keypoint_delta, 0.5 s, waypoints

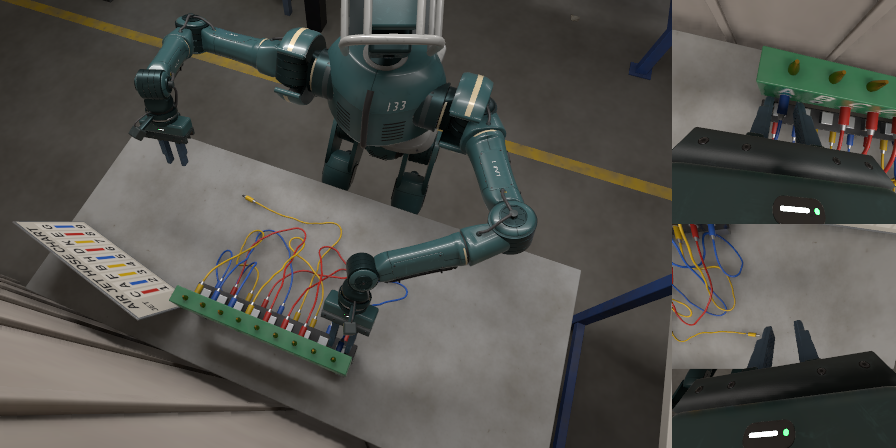R -436 902 586, -6 95 -32, -98 1 21, 28. L -21 972 136, -23 80 -55, -92 1 39, 29. Base. Camera 1935, -3 91 40, 100 3 0

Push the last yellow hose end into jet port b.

R500500500 L485483597469498532454498507 B500500500
